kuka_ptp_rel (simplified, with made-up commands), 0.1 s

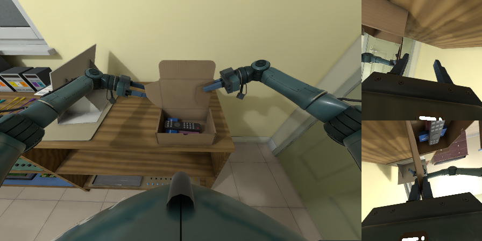R joints 76 39 -72 66 143 -69 103, 573 -107 997, -1 94 -35, -100 -1 1, 7. L joints 71 39 -65 55 133 -67 104, 632 175 944, 21 -88 -42, 97 24 -1, 64. Torso joints 333. Base. Head 0 45. Camera 111 0 1263, 71 0 -71, 0 -100 0

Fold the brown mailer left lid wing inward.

R: GRIP(0.1)
L: PTP_REL {A1 -1.13, A2 0.41, A3 0.89, A4 1.55, A5 0.83, A6 -0.59, A7 -0.99}
L: GRIP(69.9)
